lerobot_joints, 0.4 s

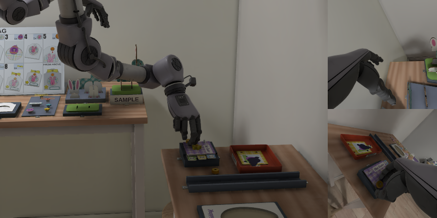R joints 5 -6 67 -41 -86 115, 383 -327 50, 0 0 -100, -28 -96 0, 33, tips 15 23 124, 23 71 126, 5 71 125, -11 40 66, -27 38 59. L joints 23 23 88 24 -74 -1, 593 424 282, 0 0 -100, -100 0 0, 96, tips 15 12 123, 26 -105 124, 5 -106 125, -16 -106 122, -40 -102 103. Torso joints 731. Base. Camera -656 -1325 609, 65 69 -31, 73 -68 0
{"right_j1.pos": 5.2, "right_j2.pos": -5.9, "right_j3.pos": 66.6, "right_j4.pos": -41.0, "right_j5.pos": -86.4, "right_j6.pos": 115.4, "right_grip.pos": 34, "right_thumb_x.pos": 15.2, "right_thumb_y.pos": 23.1, "right_thumb_z.pos": 124.2, "right_index_x.pos": 22.7, "right_index_y.pos": 71.4, "right_index_z.pos": 125.5, "right_middle_x.pos": 5.0, "right_middle_y.pos": 70.8, "right_middle_z.pos": 125.5, "right_ring_x.pos": -11.3, "right_ring_y.pos": 40.2, "right_ring_z.pos": 65.9, "right_little_x.pos": -27.0, "right_little_y.pos": 37.6, "right_little_z.pos": 59.0, "left_j1.pos": 22.9, "left_j2.pos": 23.4, "left_j3.pos": 87.7, "left_j4.pos": 23.7, "left_j5.pos": -73.8, "left_j6.pos": -0.9, "left_grip.pos": 100, "left_thumb_x.pos": 15.0, "left_thumb_y.pos": 12.0, "left_thumb_z.pos": 123.1, "left_index_x.pos": 25.9, "left_index_y.pos": -105.4, "left_index_z.pos": 124.4, "left_middle_x.pos": 5.0, "left_middle_y.pos": -106.2, "left_middle_z.pos": 125.3, "left_ring_x.pos": -16.1, "left_ring_y.pos": -106.3, "left_ring_z.pos": 121.7, "left_little_x.pos": -39.7, "left_little_y.pos": -102.0, "left_little_z.pos": 103.2, "t1.pos": 730.9, "forward.pos": 0.0, "left.pos": 0.0, "turn_left.pos": 0.0}

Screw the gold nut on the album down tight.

{"right_j1.pos": -0.5, "right_j2.pos": -5.7, "right_j3.pos": 72.7, "right_j4.pos": -44.5, "right_j5.pos": -74.9, "right_j6.pos": 99.2, "right_grip.pos": 28, "right_thumb_x.pos": 15.3, "right_thumb_y.pos": 28.4, "right_thumb_z.pos": 123.2, "right_index_x.pos": 22.6, "right_index_y.pos": 67.7, "right_index_z.pos": 124.5, "right_middle_x.pos": 5.0, "right_middle_y.pos": 67.2, "right_middle_z.pos": 124.5, "right_ring_x.pos": -11.3, "right_ring_y.pos": 40.2, "right_ring_z.pos": 65.1, "right_little_x.pos": -27.0, "right_little_y.pos": 37.6, "right_little_z.pos": 58.6, "left_j1.pos": 22.9, "left_j2.pos": 23.4, "left_j3.pos": 87.7, "left_j4.pos": 23.6, "left_j5.pos": -73.8, "left_j6.pos": -0.9, "left_grip.pos": 100, "left_thumb_x.pos": 15.0, "left_thumb_y.pos": 12.0, "left_thumb_z.pos": 123.1, "left_index_x.pos": 25.9, "left_index_y.pos": -105.4, "left_index_z.pos": 124.4, "left_middle_x.pos": 5.0, "left_middle_y.pos": -106.2, "left_middle_z.pos": 125.3, "left_ring_x.pos": -16.1, "left_ring_y.pos": -106.3, "left_ring_z.pos": 121.7, "left_little_x.pos": -39.7, "left_little_y.pos": -102.0, "left_little_z.pos": 103.2, "t1.pos": 730.9, "forward.pos": 0.0, "left.pos": -0.1, "turn_left.pos": 0.0}
